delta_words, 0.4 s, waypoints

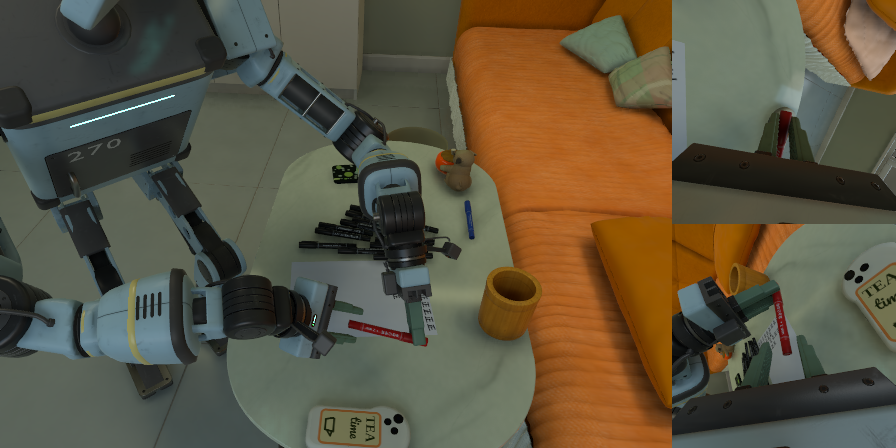R 21 650 506, 68 64 36, -25 67 -70, 36. L 134 683 507, 13 77 -63, 3 -64 -77, 15. Camera 802, 0 65 76, 100 0 0

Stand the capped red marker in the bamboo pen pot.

R left 42 up 31 near 16 L right 25 up 5 away 12 tipaway 5 ccw 4 tipright 8 close 15
